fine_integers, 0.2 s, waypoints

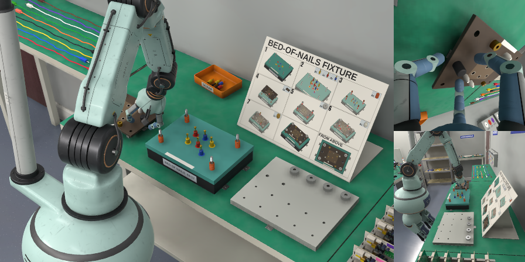R 359 240 847, 0 47 -88, -1 88 47, 57, tips 0 -36 147, 31 18 146, -31 18 146. Base. Camera -673 -949 2081, 56 52 -64, 65 -76 -5
35922,24006,84674,-187,30458,7547,5651,0,-3643,14655,3143,1794,14622,-3136,1798,14649,0,0,0

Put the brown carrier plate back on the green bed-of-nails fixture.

35927,24066,84681,-187,30457,7547,4814,0,-3143,14655,2743,1594,14622,-2736,1598,14649,-22,3,0
